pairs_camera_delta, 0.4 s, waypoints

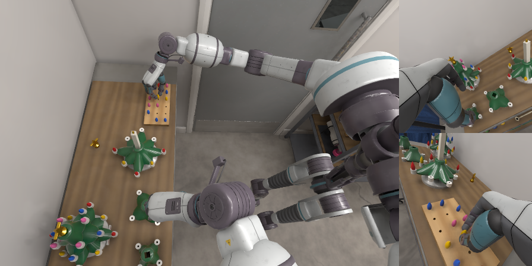R -211 -192 1120, 3 59 81, -77 53 -36, 0, tips 21 44 152, 25 72 154, 8 54 87. L -86 216 624, -10 46 88, 99 2 11, 35, tips 22 -20 153, 22 -96 154, 8 -55 93. Base. Camera 995, 10 -45 -88

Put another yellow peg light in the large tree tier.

R: position x=-17 y=+22 z=-61 rotation rx=+0.1 ry=-0.3 rz=-0.4 thumb thumb_x=+1 thumb_y=+9 thumb_z=-3 index index_x=+1 index_y=-9 index_z=-3 middle middle_x=+0 middle_y=+0 middle_z=-6 | L: position x=+0 y=+0 z=+0 grip=+1 thumb thumb_x=-1 thumb_y=+1 thumb_z=+0 index index_x=+0 index_y=+0 index_z=+0 middle middle_x=+0 middle_y=+0 middle_z=+0
